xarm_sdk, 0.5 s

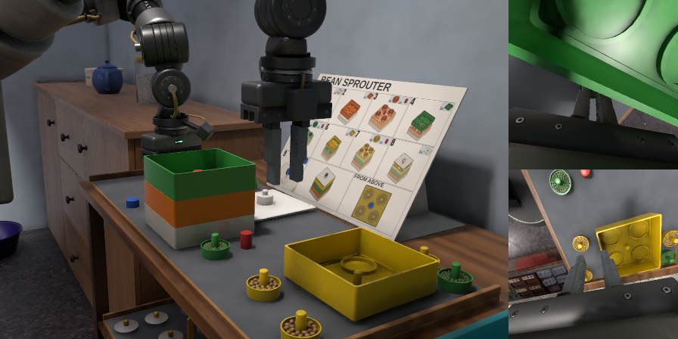R 454 -279 171, 0 0 -100, 100 0 0, 25. L 430 92 47, 0 0 -100, -97 -26 0, 10. Camera 99 -833 341, 47 85 -24, 88 -48 1
right.set_servo_cartesian([454.2, -279.1, 170.9, 179.9, 0.0, 90.0])
right.set_gripper_position(191)
left.set_servo_cartesian([430.3, 92.0, 46.9, 179.8, -0.1, -75.2])
left.set_gripper_position(81)

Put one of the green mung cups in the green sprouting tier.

right.set_servo_cartesian([528.9, -323.7, 137.4, 179.9, 0.0, 89.9])
left.set_servo_cartesian([427.0, 83.1, 134.5, 179.9, -0.1, -75.2])
left.set_gripper_position(0)
